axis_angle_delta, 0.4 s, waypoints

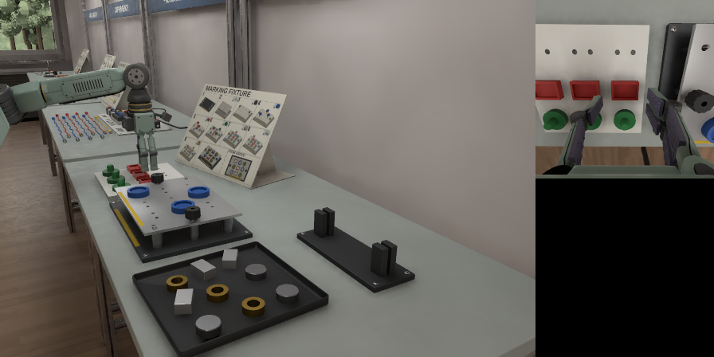R 687 183 947, 0 0 -100, -17 -98 0, 69. Base. Camera 179 -1015 1305, 59 74 -31, 78 -63 0

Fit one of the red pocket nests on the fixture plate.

position: 0.0 0.0 -5.0; rotation: 0.29 -0.39 -0.87 0.2
base: 0.0 0.0 0.0
